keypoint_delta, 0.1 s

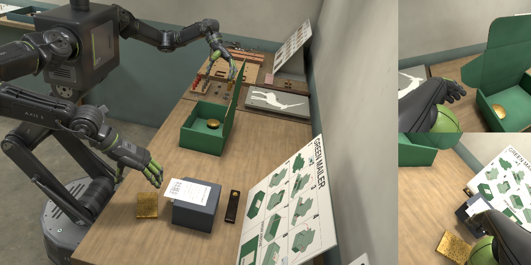R -108 601 677, 6 100 2, 99 -6 10, 94, tips 14 -8 124, 21 102 125, 4 102 126, -13 102 122, -27 100 105. L 135 515 1265, -22 82 -54, -93 -1 36, 80, tips 15 1 124, 21 -94 125, 4 -94 125, -12 -94 122, -27 -96 107. Base. Camera 1507, 5 54 84, 99 -10 0

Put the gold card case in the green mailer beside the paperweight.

R490525499502504501511496500t500500500i500500500m500500500r500500500l500502500 L499500500t500500500i500500500m500500500r500500500l500500500 B500500500
